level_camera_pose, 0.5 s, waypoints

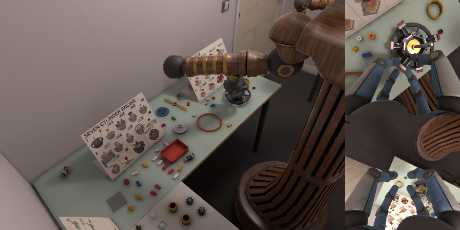R 651 849 1390, 0 100 0, -90 0 -44, 43, tips 0 -32 179, 32 0 179, 0 31 179, -32 0 179. L 307 1061 1253, 11 94 33, 55 -34 76, 50, tips 0 43 179, 21 0 181, 0 -27 179, -20 0 180. Base. Camera 1965, -6 70 72, 100 9 0
R663712597500600500410500456043t500500500i500500500m500500500r500500500 L577765563511594533555466576050t500500500i500500500m500500500r500500500 B500500500

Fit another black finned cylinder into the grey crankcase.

R663712597500600500411500455043t500499500 L577766563511594534555466576051i491500496r509500496
